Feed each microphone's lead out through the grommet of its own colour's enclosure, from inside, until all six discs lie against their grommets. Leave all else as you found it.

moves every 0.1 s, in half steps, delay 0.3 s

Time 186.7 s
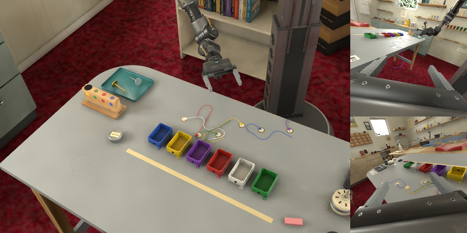C547 R530775537524511404403498475110e490723642 L668782522401513507507503600110e751721567

hold
R497498493504502499500
R491494482508506499500
R484488465517512500500
R478482451523518499500
R474480441525522498500
R474480440525524498500
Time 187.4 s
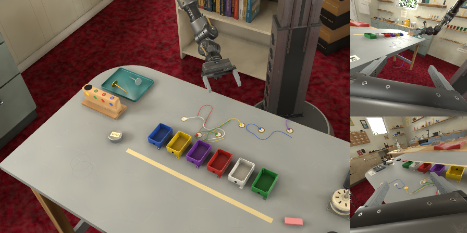C547 R528774534522515404402500478110e489722641 L668782522401513507507503600110e751721567

R470478437525526498500
R471478438523528497500
R471478438522530500500
R471478438522530500500
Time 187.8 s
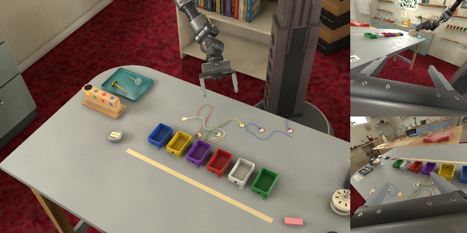C547 R523770522507532405400504494110e485719634 L668782522401513507507503600110e751721567

R472474440520530501500
R477470447519528499500
R483466457516526498500
R485462469514522498500e487472436
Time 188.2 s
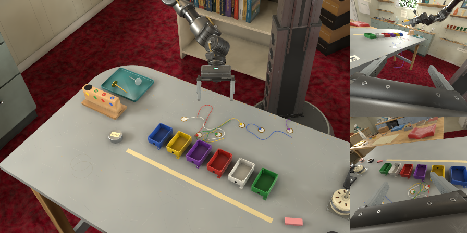C547 R517766509488546412401504516110e484721623 L668782522401513507507503600110e751721567

R491464478514518497500e482458434
R493466483512514497500e486458432
R494472490510510498500e498476441
R496476495509508496500e510492440
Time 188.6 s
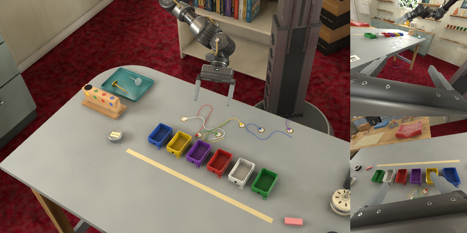C547 R513759501474555421406502533110e484720609 L668782522401513507507503600110e751721567

R499478496511508496500e520504427
R498476494509508496500e527498418
R503476492509506496500e513464413
R500480496509506496500e497424422
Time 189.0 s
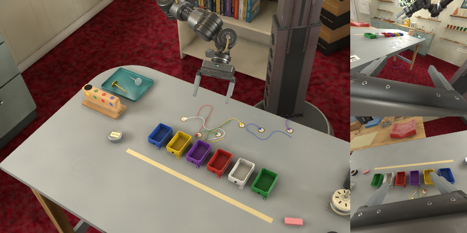C547 R512752499469560427408502540110e482714597 L668782522401513507507503600110e751722567

R499480498509506496500e488398432
R497482503507506497500e489398446
R497482503507506497500e495404455
R497480503507506497500e501412461
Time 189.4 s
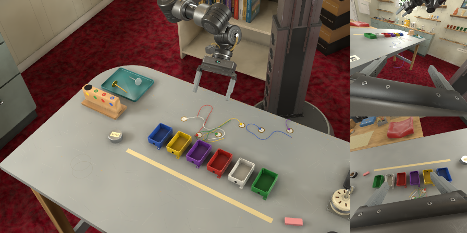C547 R512747498467565431410501544110e484707581 L668782522401513507507503600110e751721567

R498476501509506496500e508410462
R498474501509506496500e508414467
R500470500509508496500e513420467
R500470500509508496500e516434474
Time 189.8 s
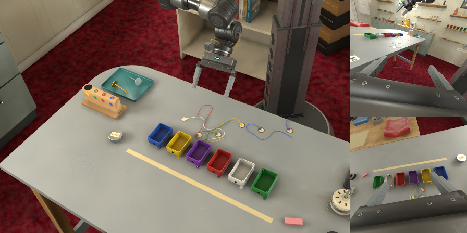C547 R512743498466568435412501548110e483687571 L668782522401513507507503600110e751721567

R500472500507506497500e513438480
R498480501506504500500e512450487
R498486501504504500500e508468493
R500494500e506484493
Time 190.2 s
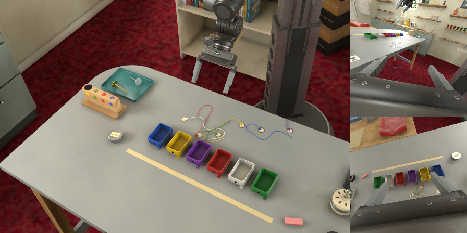C547 R512737498464573441415501553110e485671565 L668782522401513507507503600110e751721567

hold
R500500500
hold
hold
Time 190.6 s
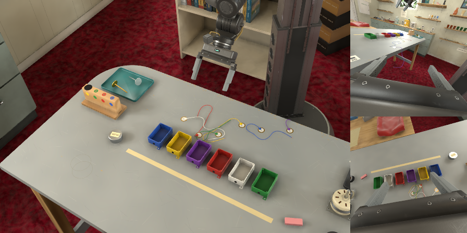C547 R511734498463574444416500554110e486664563 L668782522401513507507503600110e751721567

hold
R500506500e499508503 L500506500e500508500
R500518500e499518503 L500518500e500518500
R500530500e499530503 L500530500e500530500
R500540500e499538503 L500540500e500538500
R500550500e498546501 L500548500e497546499
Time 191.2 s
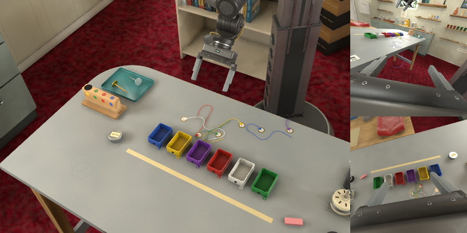C547 R511735498463574444416500554110e487664563 L668783522401513507507503600110e751722567

R500554500e498550501 L500554500e493550499
R500550500e498546501 L500550500e496548500
R500542500e499542503 L500544500e500544500
R501542502e499542503 L501542502e503544501
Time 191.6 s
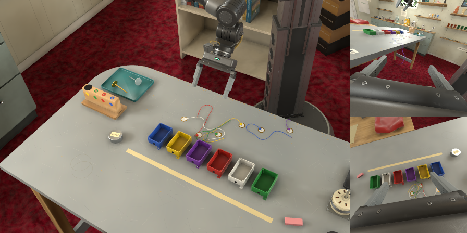C547 R511745498463574444416500554110e487671563 L668792522401513507507503600110e751729567

R501542502e499544503 L501544502e500544500
R500540500e499542503 L500542500e500542500
R500542500e499542503 L500542500e500542500
R500544500e498544501 L500542500e500544500
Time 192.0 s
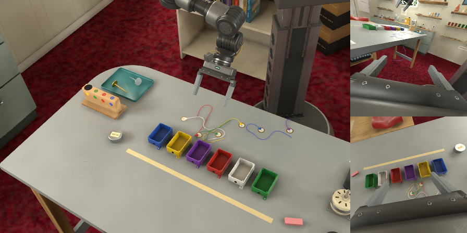C547 R511754498463574444416500554110e487681563 L668801522401513507507503600110e750739567

R500542500e498542501 L500542500e500542500
R500542500e498542501 L500542500e500542500
R500542500e499542503 L500542500e500542500
R500542500e498542501 L501542502e500544500
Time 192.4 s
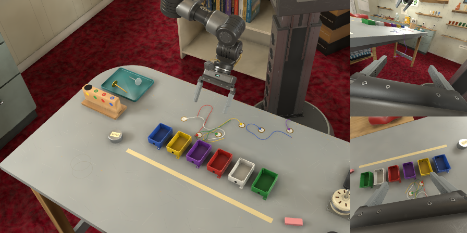C547 R511763498463574444416500554110e487690563 L668810522401513507507503600110e750748567

R500540500e499540503 L500540500e500540500
R500538500e498538501 L500538500e502538499
R501540502e498540501 L500540500e502540499
R502540499e498542501 L500540500e503542501
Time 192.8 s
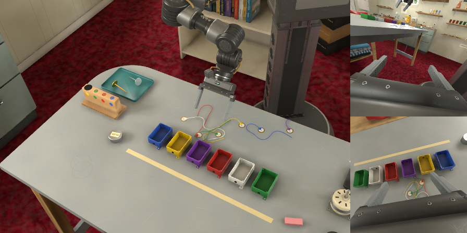C547 R511772498463574444416500554110e487699563 L668819522401513507507503600110e750757567

R502540499e498542501 L500540500e503542501
R500534500e499538503 L500534500e505538502
R500524500e499530503 L500526500e507530501
R500512500 L500514500
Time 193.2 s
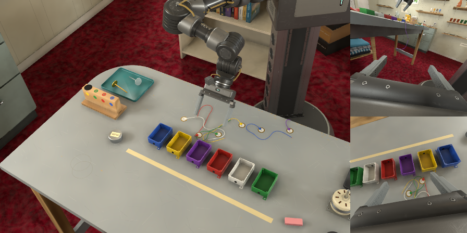C547 R511780498463574444416500554110e487707563 L668827522401513507507503600110e750765567

R501504502
hold
hold
R500502500
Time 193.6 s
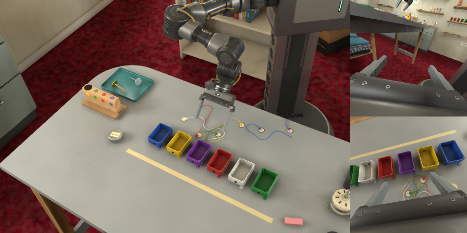C547 R511784498463574444416500554110e487713563 L668832522401513507507503600110e751772567

R500502500500500500460
R503500503504490505460e499494503
R507500508513478512460e503476501
R512502513522460523460e506460500
R516502519531442535460e508456499
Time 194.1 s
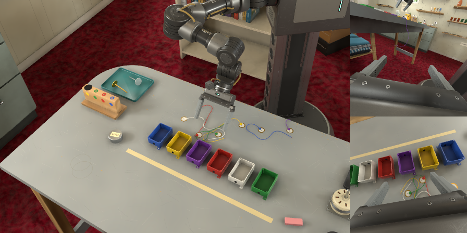C547 R511784498463574444416500554110e487713563 L668832522401513507507503600110e751771567

R519502525539426543460e503472503
R521502526544416545460e501484504
R520506529544412545466
R522504528542408546500
